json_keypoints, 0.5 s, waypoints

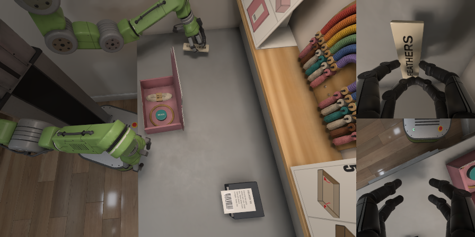R 444 -120 120, 1 0 -100, 0 100 0, 52, tips 19 -34 146, 18 34 147, -18 34 147, -18 -34 146. L 516 492 87, 44 8 -89, -18 98 0, 34, tips 18 13 146, 18 -37 146, -18 -6 145, -18 5 145. Base. Camera 629 -172 799, -13 32 -94, 95 31 -2
{"right": {"points": [443.0, -120.1, 240.0, 443.6, -155.6, 119.9, 443.8, -83.8, 120.1], "thumb": [19.0, -33.9, 146.2], "index": [18.4, 34.0, 146.7], "middle": [-18.4, 33.8, 146.8], "ring": [-18.4, -33.8, 146.2]}, "left": {"points": [463.2, 481.9, 194.2, 511.1, 518.6, 87.1, 520.9, 465.4, 86.9], "thumb": [18.2, 13.0, 146.4], "index": [18.4, -37.1, 146.4], "middle": [-18.4, -5.6, 145.5], "ring": [-18.4, 5.1, 145.5]}, "base": [0.0, 0.0, 0.000]}

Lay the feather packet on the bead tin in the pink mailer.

{"right": {"points": [443.1, -119.8, 240.0, 443.9, -155.4, 119.9, 444.2, -83.4, 120.2], "thumb": [19.0, -33.6, 146.3], "index": [18.4, 34.2, 147.0], "middle": [-18.4, 33.6, 145.9], "ring": [-18.4, -33.1, 146.2]}, "left": {"points": [390.6, 457.0, 210.8, 436.5, 489.6, 103.0, 446.6, 450.8, 103.0], "thumb": [18.0, -0.8, 140.5], "index": [19.4, -15.3, 142.3], "middle": [-18.4, 12.3, 136.5], "ring": [-18.4, -12.6, 136.7]}, "base": [0.0, -0.2, 0.000]}
